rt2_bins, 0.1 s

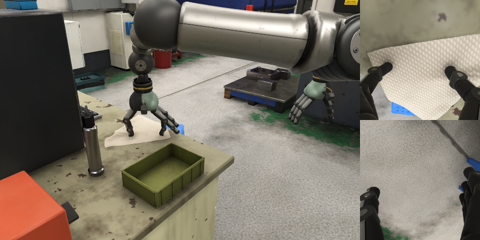R 484 12 708, 0 0 -100, 0 100 0, 126, tips 0 -75 145, 23 74 147, 0 74 147, -23 74 147. L 391 638 717, 0 -1 -100, 2 100 -1, 83, tips 0 49 145, 23 -103 129, 0 -51 146, -23 -103 129. Camera -414 580 1145, 90 -6 -43, -7 -100 0

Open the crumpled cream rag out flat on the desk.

0 128 127 128 128 128 128 0 128 128 128 128 128 128 128 128 128 128 128 128 134 131 129 128 128 112 117 128 125 128 128 131 131 128 132 128 128 130 130
